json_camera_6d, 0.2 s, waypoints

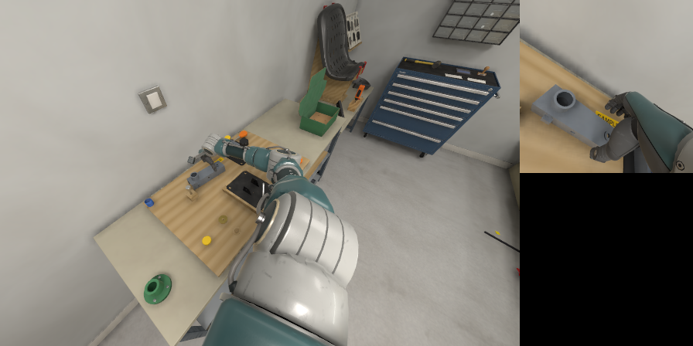R -259 -45 897, 6 61 79, -69 -55 48, 78, tips 15 0 125, 21 94 126, 4 93 125, -12 94 122, -27 90 109. Base. Head -68 49. Camera 750, 0 -66 -75
{"arm": {"position": [-0.259, -0.045, 0.897], "rotation": [-0.724, 0.574, -0.383, -0.687, -0.549, 0.475], "gripper": 0.078, "thumb": [0.015, 0.000, 0.125], "index": [0.021, 0.094, 0.126], "middle": [0.004, 0.093, 0.125], "ring": [-0.012, 0.094, 0.122], "little": [-0.027, 0.090, 0.109]}, "base": [0.000, 0.000, 0.000], "head": [-1.194, 0.850]}

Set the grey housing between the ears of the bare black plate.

{"arm": {"position": [-0.261, -0.032, 0.911], "rotation": [-0.724, 0.574, -0.383, -0.687, -0.550, 0.475], "gripper": 0.070, "thumb": [0.015, 0.004, 0.125], "index": [0.021, 0.090, 0.126], "middle": [0.004, 0.088, 0.125], "ring": [-0.012, 0.089, 0.122], "little": [-0.027, 0.086, 0.109]}, "base": [0.000, 0.000, 0.000], "head": [-1.193, 0.850]}
